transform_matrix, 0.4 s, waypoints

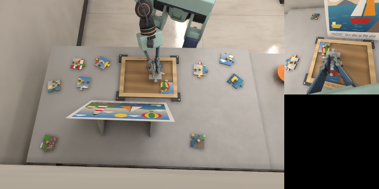R 432 25 78, 40 37 -84, 68 -73 0, 10. Base. Camera 847 142 895, -32 -15 -94, -39 92 -1
matrix: 0.613 0.679 0.403 0.432 0.569 -0.734 0.371 0.025 0.548 0.002 -0.837 0.078; gripper: 0.010
base: 0.000 0.000 0.000

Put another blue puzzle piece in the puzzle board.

matrix: 0.607 0.690 0.395 0.431 0.578 -0.724 0.376 0.019 0.545 0.000 -0.838 0.056; gripper: 0.000
